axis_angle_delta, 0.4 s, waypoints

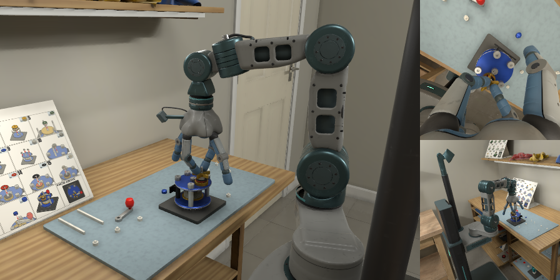R 423 -64 131, 0 -1 -100, -16 -99 1, 5, tips 0 -12 157, 98 0 156, 0 12 157, -97 0 156. Base. Camera -105 641 507, 55 -77 -32, -81 -58 2

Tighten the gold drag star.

position: -0.1 -0.1 -0.2; rotation: 0.04 0.02 -1.00 15.4; gripper: 0.0; thumb: 0.0 2.2 -1.4; index: 0.1 0.0 -0.1; middle: 0.0 -3.3 -2.4; ring: 0.0 0.0 0.0
base: 0.0 0.0 0.0
